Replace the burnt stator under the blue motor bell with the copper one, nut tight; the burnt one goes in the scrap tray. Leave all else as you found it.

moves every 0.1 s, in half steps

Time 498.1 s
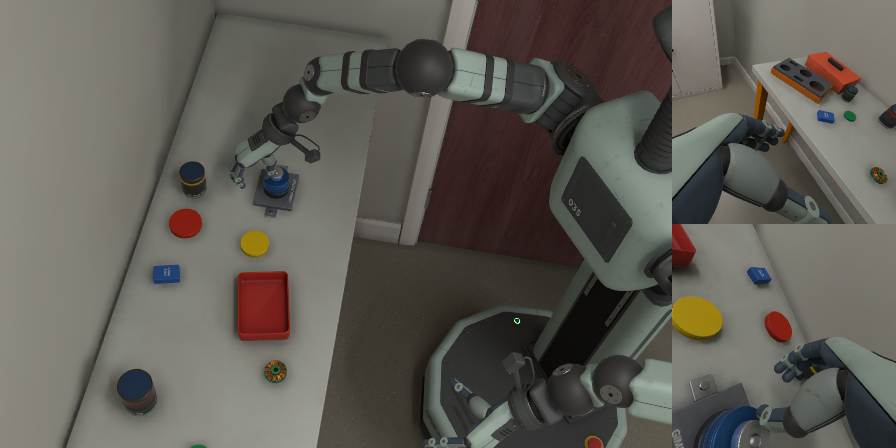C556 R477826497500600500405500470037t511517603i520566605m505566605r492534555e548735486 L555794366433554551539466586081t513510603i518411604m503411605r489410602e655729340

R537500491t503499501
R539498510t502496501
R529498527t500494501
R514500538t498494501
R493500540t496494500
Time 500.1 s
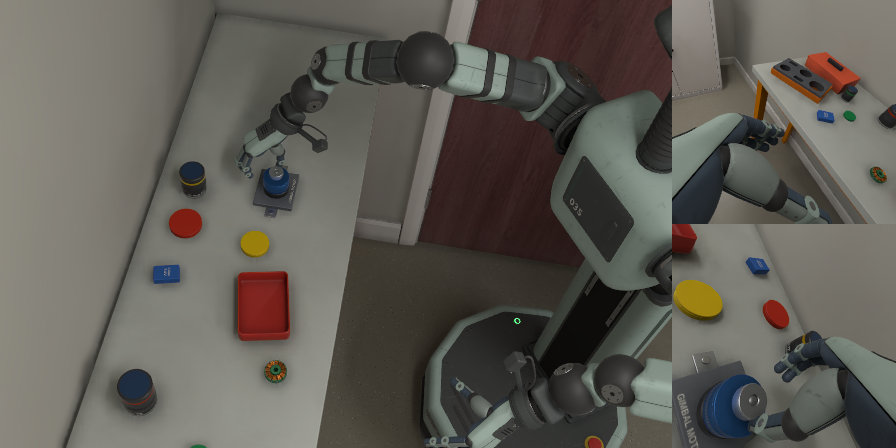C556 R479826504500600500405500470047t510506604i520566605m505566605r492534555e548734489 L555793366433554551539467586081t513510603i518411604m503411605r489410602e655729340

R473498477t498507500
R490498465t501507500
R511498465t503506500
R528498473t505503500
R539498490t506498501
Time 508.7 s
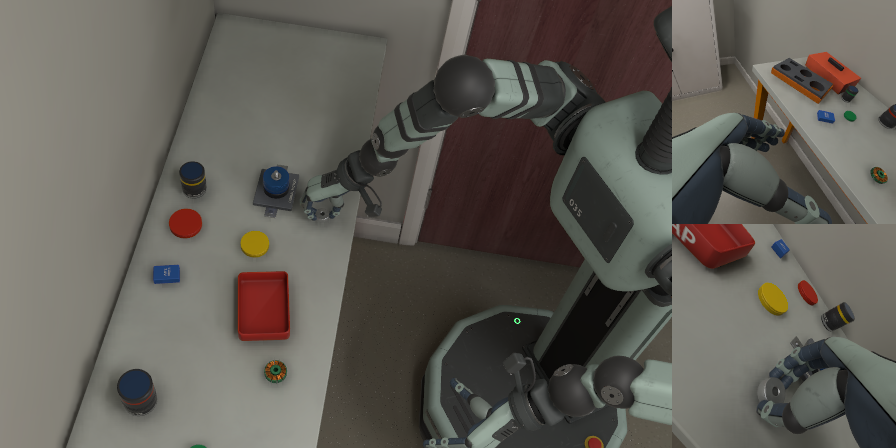C556 R510837485500600500400500506022t513520604i520554605m505555605r492535547e560726469 L555794365433554551539466586081t513510603i518411604m503411605r489410602e655729340

hold
hold
hold
R501502502
R501506502
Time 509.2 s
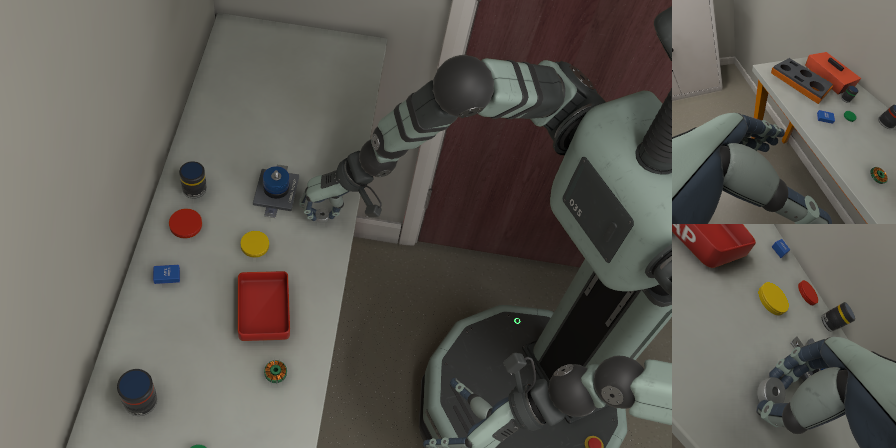C556 R510837485500600500400500506022t513520604i520554605m505555605r492536547e560727469 L555793365433554551539466586081t513510603i518411604m503411605r489410602e655729340

R501508502
R501508502
R503508503
R503508503
R501498502
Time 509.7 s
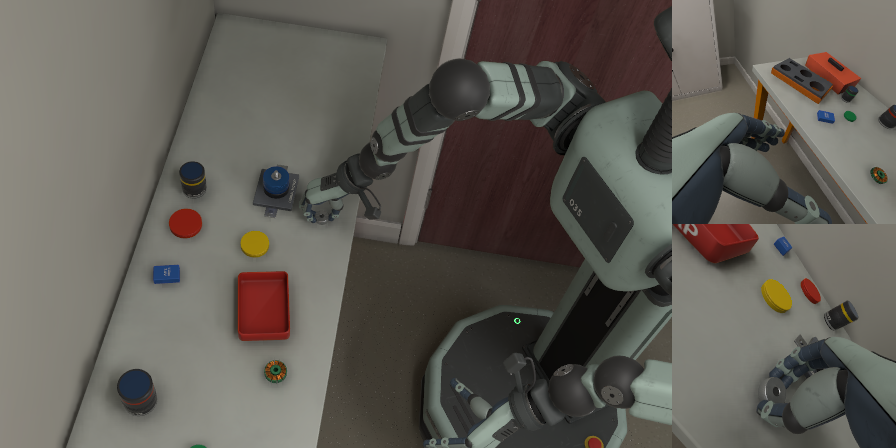C556 R510839485500600500400500506022t513520604i520554605m505555605r492536547e559728469 L555793365433554551539466586081t513510603i518411604m503411605r489410602e655729340

Rt501510498
R501500502i499495499
Rm500495498
hold
hold
R503500503500502500500t501507499i499497499m500497499
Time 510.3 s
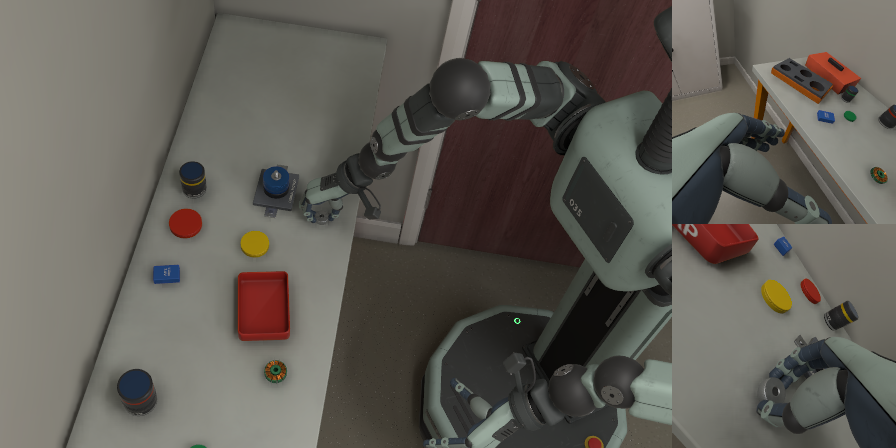C556 R510839485500600500400500506022t513520604i520554605m505555605r492536547e559728469 L555793365433554551539466586081t513510603i518411604m503411605r489410602e655729340

R503500503500504500500t500502500i500499500m500499500
Rt500499500i500501500m500501500
hold
Rt500499500i500501500m500501500
Ri500501500m500501500
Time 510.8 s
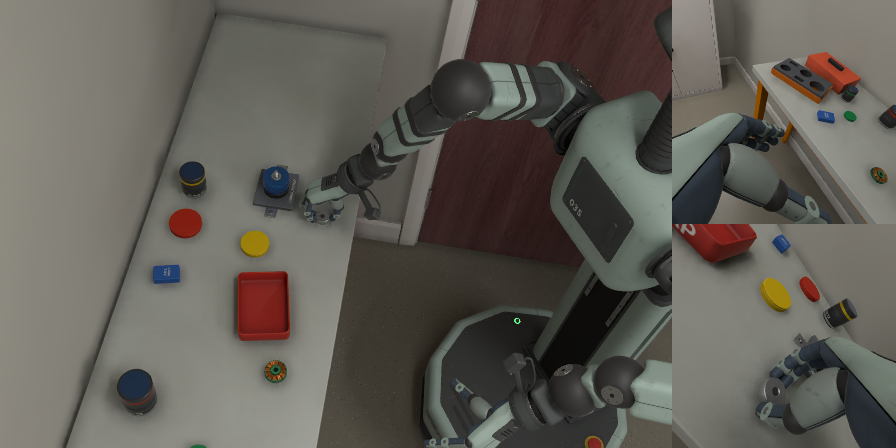C556 R510839485500600500400500507025t512518604i520556605m505556605r492536547e559728468 L555793365433554551539466586081t513510603i518411604m503411605r489410602e655729340

Rt500497500i500504500m500504500
Rt500493500i500509500m500508500r500499503
R501498502498498501500t500491500i500512500m500511500r500499504
R501494502i500510500r500499505
R499482503t500497500r500499505
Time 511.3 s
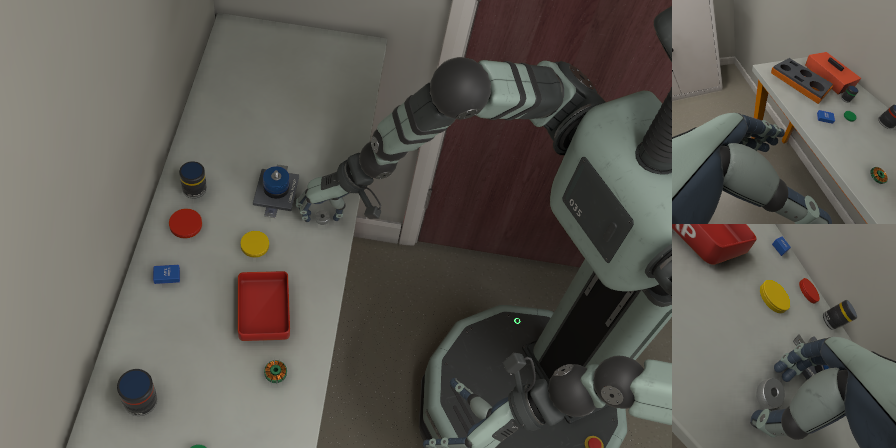C556 R510838485500600500400500507045t512510604i520568605m505567605r492534552e559728469 L555794365433554551539466586081t513510603i518411604m503411605r489410602e655729340

R497468503i500502500r500499504
R489458511493510503500
R481452521487520505500m500501500
R473454529482526508500t500498500i500502500m500502500r500500501
R467458531480528508500t500499500i500501500
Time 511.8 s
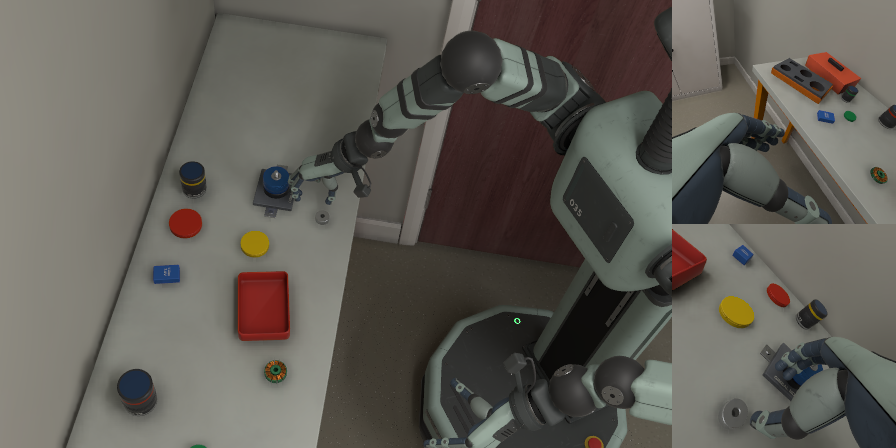C556 R506828488496599491402497519047t512510604i520569605m505569605r492534555e562720475 L555793365433554552539466586081t513510603i518411604m503411605r489410602e655729340

R466464532480530508500t500496500i500504500m500504500
R467466529480530510500t500499500i500501500m500501500
R468472528480530510500t500496500i500504500m500504500
R468476528480530508500t500499500i500501500m500501500
R469482530480530508500t500495500i500504500m500505500
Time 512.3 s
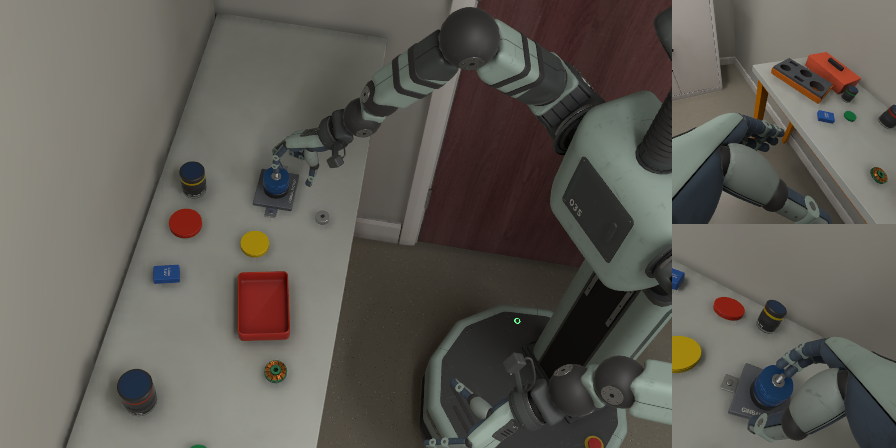C556 R495819496481595473413497550054t512506605i520573605m505573605r492534555e562716484 L555793365433554551539466586081t513510603i518411604m503411605r489410602e655729340

R467488531480530510500t500498500i500501500m500501500
R470494528482528510500t500495500i500504500m500504500
R475500523483524507500t500496500i500504500m500504500
R485512515489516505500
R493520509494508502500
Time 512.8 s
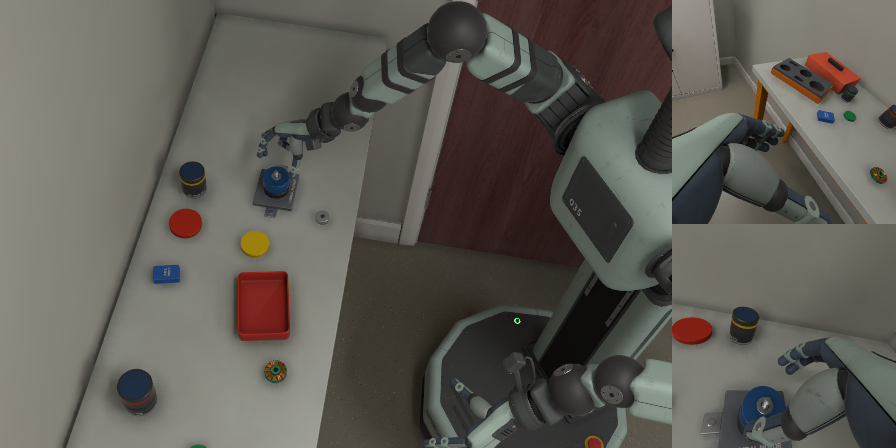C556 R487819502469589466426500567065t512501605i520578605m505578605r492534556e558719489 L555793366433554551539467586081t513510603i518411604m503411605r489410602e655729340

R500514504
hold
hold
hold
hold
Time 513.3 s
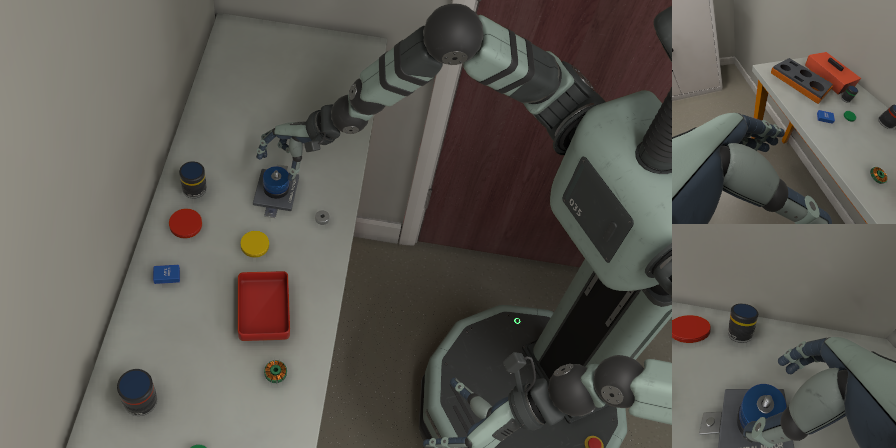C556 R487820502469588465426500568066t512500605i520578605m505579605r492534556e557720489 L555793366433554551539467586081t513510603i518411604m503411605r489410602e655729340

R501512502
R503526501t500501500i500499500m500498500
R503534501t500505500i500495500m500495500
R503534501
R503530501i500495500m500495500
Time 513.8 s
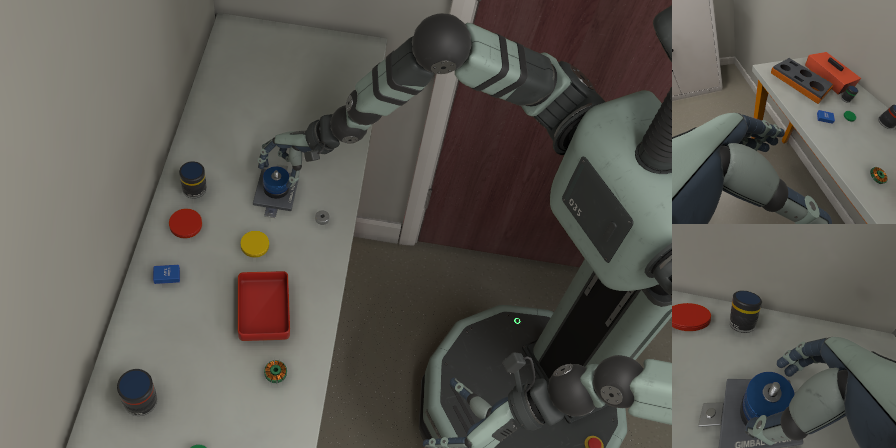C556 R487828502469588466426500567058t512504605i520574605m505574605r492534556e553725489 L555794365433554551539466586081t513510603i518411604m503411605r489410602e655729340

R503526501t500504500i500495500m500495500
R503514501t500504500i500495500m500495500
Rt500504500i500495500m500495500
Rt500504500i500495500m500495500
Rt500504500i499500500m499500500
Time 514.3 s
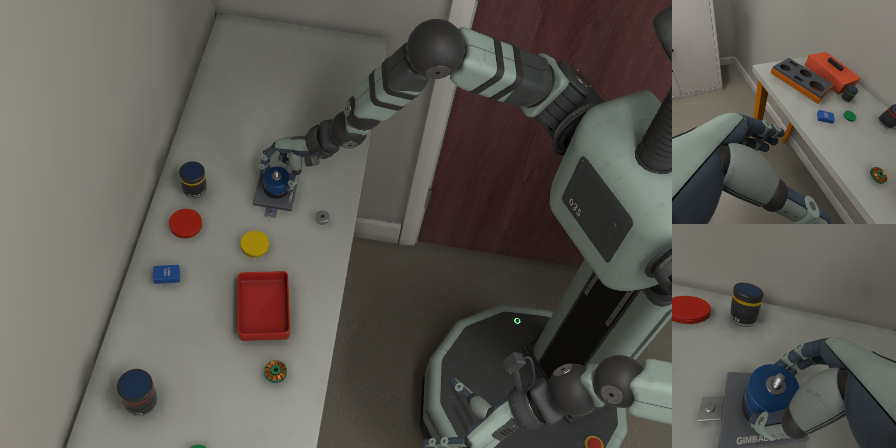C556 R487831502469588466426500567048t512508605i520569606m505569605r492534556e551728489 L555793366433554551539467586081t513510603i518411604m503411605r489410602e655729340

Rt500501500i499499500m500499500
Rt500506500i499497500m500497500r500500499
Rt501511499i500493499m500493498r500500497
Rt501514498i500491499m500492498
hold
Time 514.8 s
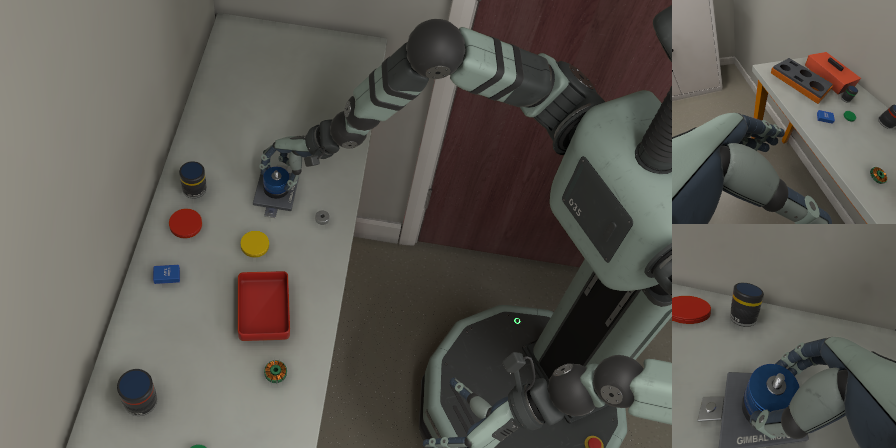C556 R487831502469588466426500567046t513510605i520568605m505568605r492534553e551728489 L555793366433554551539467586081t513510603i518411604m503411605r489410602e655729340

Rt500514498i499491499m500492498r500500498
Rr500500498
Rr500500498
R503492501
R503480501m500492499r500500498
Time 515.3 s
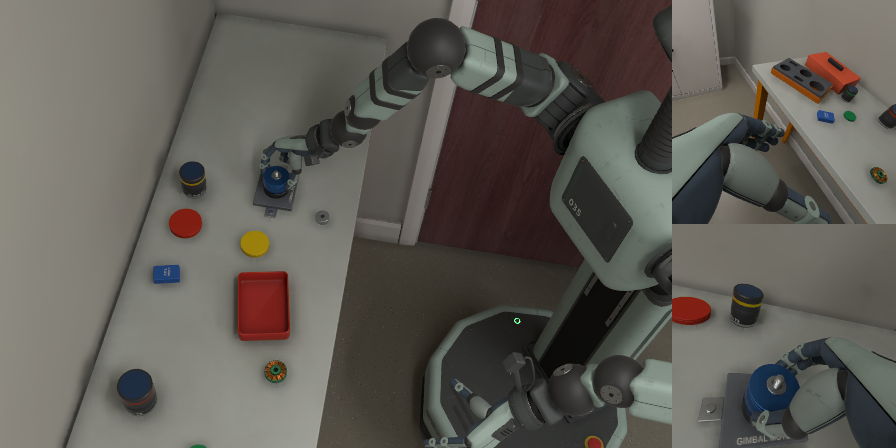C556 R487830502469588465426500567045t512510604i520568605m505568605r492534551e552727489 L555794366433554551539466586081t513510603i518411604m503411605r489410602e655729340

R503468501
R503460501e519476494
R502454504r500501498e521472493
R502452506500502500500
R508466525500506500500
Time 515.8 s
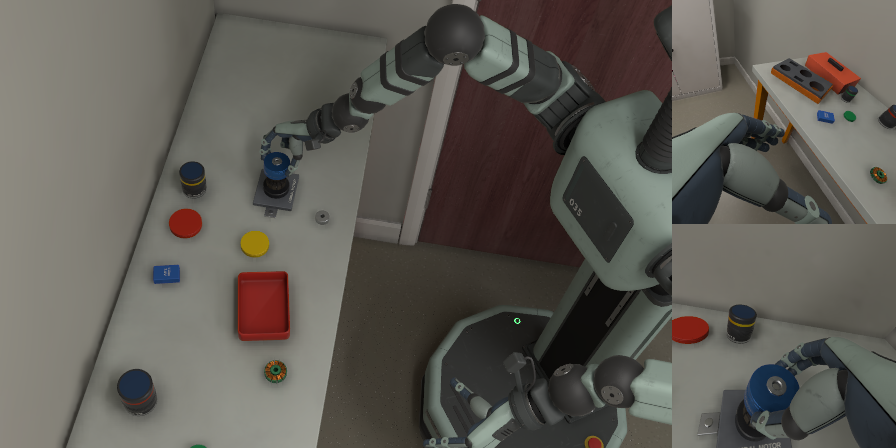C556 R488820503468588466427500568045t512510604i520568605m505568605r492534548e557720489 L555793365433554551539467586081t513510603i518411604m503411605r489410602e655729340

R516488554500512500500
R521508576498518501500i499492499r500501499
R523522586499520503500
R525534585500520500500
R524540579500520500500
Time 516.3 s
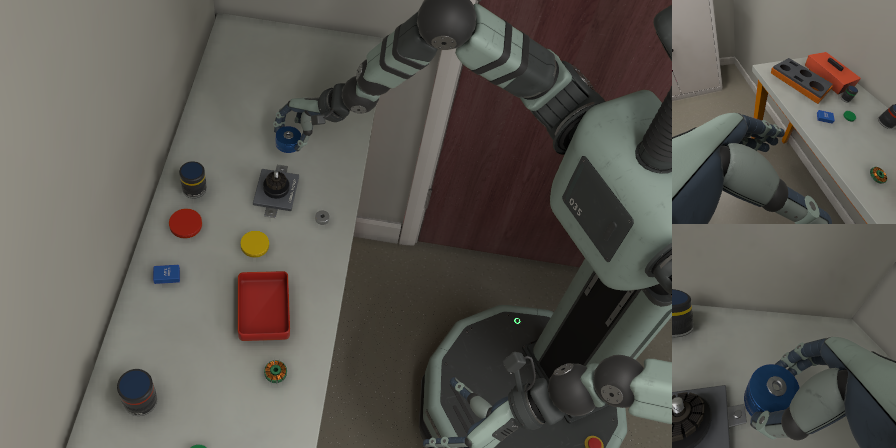C556 R493823522463588471438500579045t512510604i520567605m505568605r492536547e555721498 L555793366433554551539467586081t513510603i518411604m503411605r489410602e655729340

R519542568500516500500
R517542556502512499500
R513538536503508501500
R507530517501504502500
R503520503
